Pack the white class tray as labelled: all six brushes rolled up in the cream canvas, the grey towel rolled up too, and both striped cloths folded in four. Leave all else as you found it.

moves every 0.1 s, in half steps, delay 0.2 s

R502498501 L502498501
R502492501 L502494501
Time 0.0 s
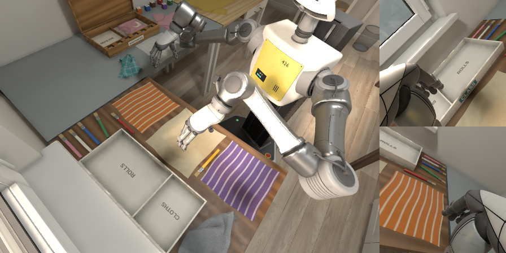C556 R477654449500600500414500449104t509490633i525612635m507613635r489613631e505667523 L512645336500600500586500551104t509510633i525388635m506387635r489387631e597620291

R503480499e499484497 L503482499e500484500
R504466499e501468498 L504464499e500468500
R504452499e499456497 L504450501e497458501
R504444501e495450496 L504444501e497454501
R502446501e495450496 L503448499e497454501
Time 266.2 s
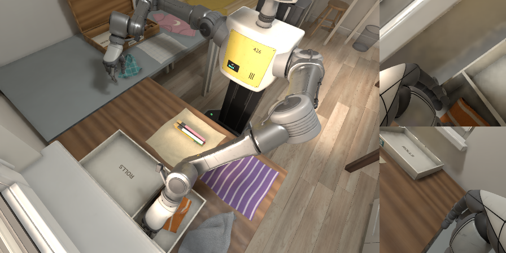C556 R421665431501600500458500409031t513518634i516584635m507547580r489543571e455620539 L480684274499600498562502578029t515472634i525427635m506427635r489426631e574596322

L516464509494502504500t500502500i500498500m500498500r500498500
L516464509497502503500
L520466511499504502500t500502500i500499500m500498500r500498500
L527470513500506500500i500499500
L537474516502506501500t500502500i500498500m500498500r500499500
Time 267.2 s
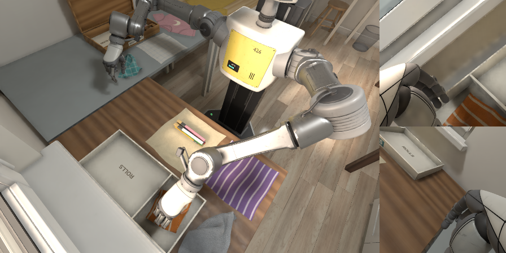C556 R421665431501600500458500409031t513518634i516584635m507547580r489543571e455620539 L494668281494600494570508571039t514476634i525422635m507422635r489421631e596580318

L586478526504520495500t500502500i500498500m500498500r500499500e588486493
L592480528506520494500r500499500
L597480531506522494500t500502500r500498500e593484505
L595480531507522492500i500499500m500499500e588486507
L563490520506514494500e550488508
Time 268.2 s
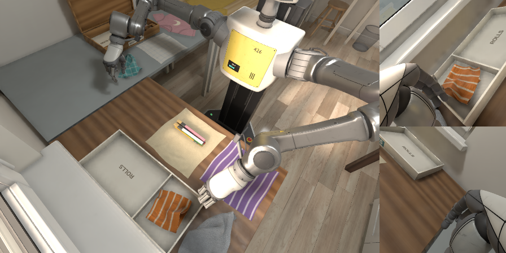C556 R420665431501600500458500409031t513518634i516584635m507547580r489543571e455620539 L526660292500600501586500551045t514480634i525419635m507419636r489418631e629574318

L504498499
L504498499
hold
hold
hold
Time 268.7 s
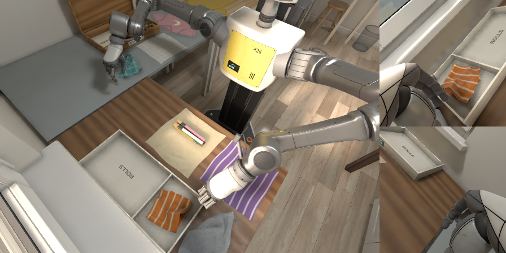C556 R421665431500600500458500409031t513518634i516584635m507547580r489543571e455620539 L526660291500600501586500551045t514480634i525419635m507419636r489418631e629574318

R504488501e499490497 L502490501e496492499
R502472501e499476497 L502474501e496476499
R501458503e499462497 L502458501e496462501
R503448503e499456497 L504448501e497456503
R504452501e499460497 L504454501e497458501
R504458501e497462497 L502460501e496462499
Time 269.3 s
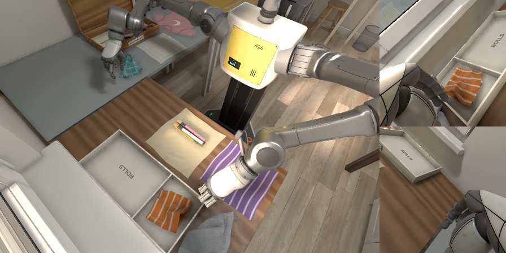C556 R421657431500600500458500409031t513518634i516584635m507547580r489543571e455613539 L526652291500600501586500551045t514480634i525419635m507419636r489418631e630567319

R502462501e499462497 L503462499e494464498
R502462501e499462497 L503462499e496462499
R504462501e499464497 L504464501e494464498
R504470501e499470497 L503472503e493470496
Re499484497 Le493484496
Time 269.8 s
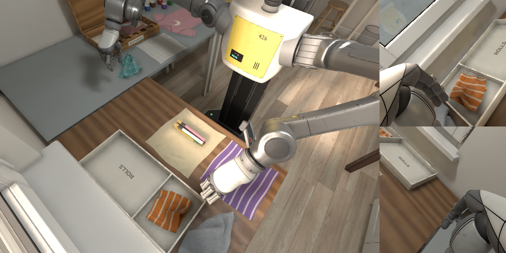C556 R421646431500600500458500409031t513518634i516584635m507547580r489543571e455602539 L526641291500600501586500551045t514480634i525419635m507419636r489418631e630556319

hold
L503500499
hold
hold
B500501500
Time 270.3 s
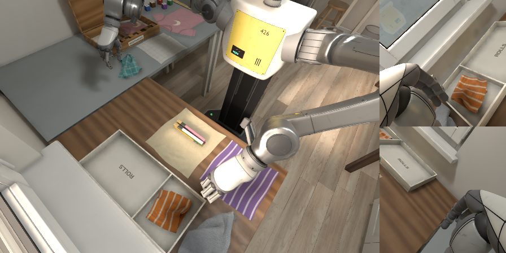C556 R420645430501600500458500409031t513518634i516584635m507547580r489543571e455600539 L526640291500600501586499551045t514480634i525419635m507419636r489418631e629554318

B497510500
B492524500
R511492499 B488538500
L516498497499500502500 B485547501
B484550501
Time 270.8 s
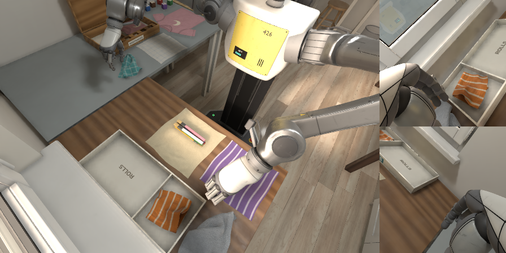C556 R429645427501600500458500409031t513518634i516584635m507547580r489543571e464600535 L534640288501600501586499551045t514480634i525419635m507419636r489418631e639554315

B485547501
B488538501
B492524500
B497510500
hold
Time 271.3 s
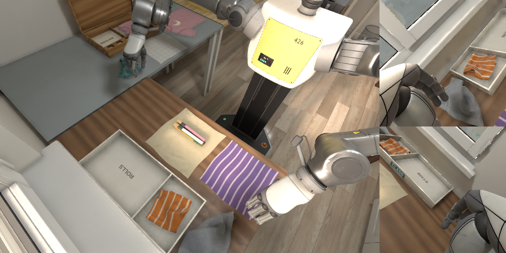C556 R452644417500600500459500409031t513518634i516584635m507547580r489543571e486600526 L558640278500600501586500551045t514480634i525419635m507419636r489418631e660554306

hold
L502498501
hold
hold
hold
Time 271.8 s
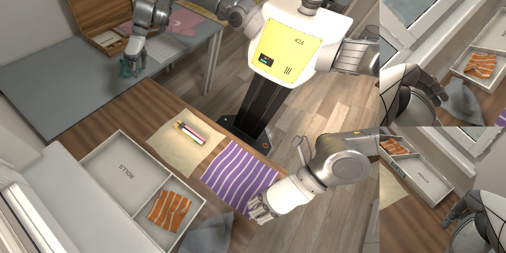C556 R451645418501600500459500409031t513518634i516584635m507547580r489543571e486600526 L557640279500600500586500551045t514480634i525419635m507419636r489418631e661554306

hold
hold
hold
hold
Rt499496501i501505502m500500506r500500502
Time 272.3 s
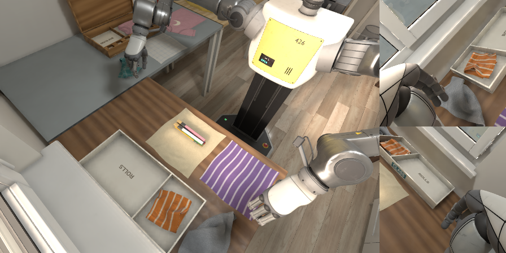C556 R451645417500600500459500409031t513518634i516584635m507547580r489543571e486600526 L558640278500600500586500551045t514480634i525419635m507419636r489418631e661554306

Rt498487502i503515502m499505525r500499517
Rt497481501i505519501m498531547r498514544
Rt497478498i506517499m498556545r498547555
Rt498484497i506514497m499551525r497570538
Rt499491498i503508498m502529506r501548514
Rm502516500r502521500
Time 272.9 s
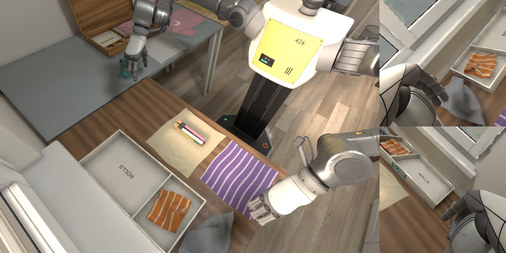C556 R451645417500600500459500409086t510495634i522606636m504589634r487573627e486600526 L558640278500600500586500551045t514480634i525419635m507419636r489418631e661554306

Rr502508499
hold
R504498499t500503501i500497501m500499500r500501499 Lt500501500i500499500m500499500r500499500
R528500478500502500500 L507504504500498500500
R560502452i500497500r500501500 L511512510500494500500
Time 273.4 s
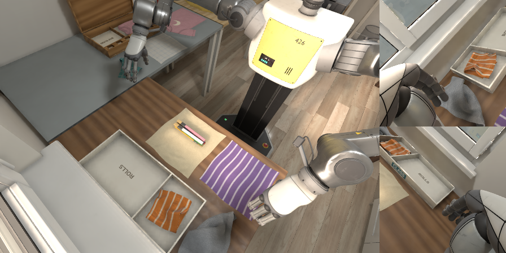C556 R451645417500600500459500409104t509490633i524612635m506612635r489612632e486600526 L558640278500600500586500551045t514480634i525419635m507419636r489418631e661554306

R575502436499504502500t501504500i500497500m500496500r500498500 L515516511500494500500t500502500i500498500m500498500r500498500
R577504432500504500500t500504501i500498501m500498500r500494500 L515516511500494500500t500501500i500499500m500499500r500499500
R573506435500504500500t500499500i500499500r500500499 L512516514500494500500t500503500i500497500m500497500r500497500
R572508439t500501500i500496500m500497500r500499500 L512516514500494500500t500501500i500499500m500499500r500499500
R570508441498504499500t500502499m500495500r500497500 L514518515500494500500t499503500i500497500m500497500r500497500
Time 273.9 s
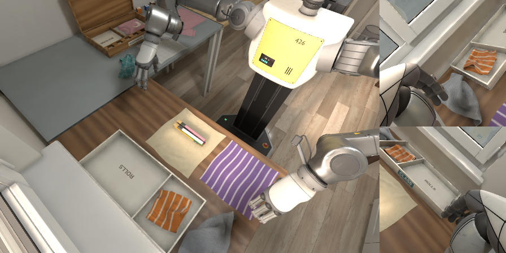C556 R467646403500600501456501410097t509495634i524608636m506608635r489607631e478609512 L560644281500600500584500555049t513481634i525417635m507417636r489416631e663557305

R570508441498504499500t501503499i501497499m500495500r500494500 L515518513500494500500t500501500i500499500m500500499r500499500
R567510442500504500500t500503499i501496499m500495500r500495500 L515518513502494501500t499503500i500497500m500497500r500497500
R565512443t501505500i500496500m500495500r500495500 L513518513499494502500t500501500i500499500m500499500r500499500
R564514445500502500500t501506500i500496500m500495500r500495500 L513518513499494502500t500503500i500497500m500497500r500498500
R561514446498504499500t500507501i500495501m500498500r500495500 L514518515500494500500t500501500i500499500m500499500r500499500
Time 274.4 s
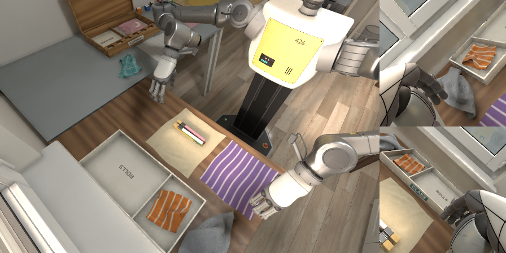C556 R486649387500600500452500412086t510499633i525601635m506602635r489603631e471624488 L563649284500600500580500560055t513485634i525413635m507413635r489413631e666561303

R558514449500504500500t500501500i500499500r500499500 L514520515500494500500t500503500i500498500m500498500r500498500
R558516451500504500500t500503500i500497500m500497500r500497500 L512520514500494500500t500501500m500499500r500499500
R555516453t500503500m500499500 L513520513t500502500i500498500m500498500r500498500
R555516455500502500500t500510500i500494500m500497500r500496500 L512520514500496500500t500501500i500499500m500499500r500499500e495508496
R552518456500504500500t500501500i500498500 L513520517500494500500t500502500i500498500m500498500r500498500e495510496
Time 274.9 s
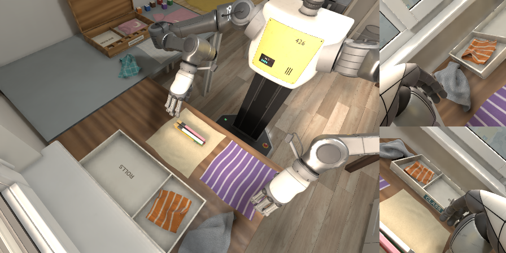C556 R502654372500600500449500414075t511505634i525596635m506597635r489597631e472635464 L566655288500600500577500564060t512487634i525411635m507411635r489411631e667566302

R550518457t500502500i500498500r500498500 L512522516500494500500t500501500i500499500m500499500r500499500
R549518459498504499500t500499500i500501500m500497500 L512522514500496500500t500502500i500499500m500499500r500498500
R546518460498504499500i500499500m500499500r500499500 L512522514500496500500t500501500r500499500
R543520464500504500500 L512522514502494501500t500501500i500499500m500499500
R543520465500504500500t500505500i500496500m500499500 L512522514
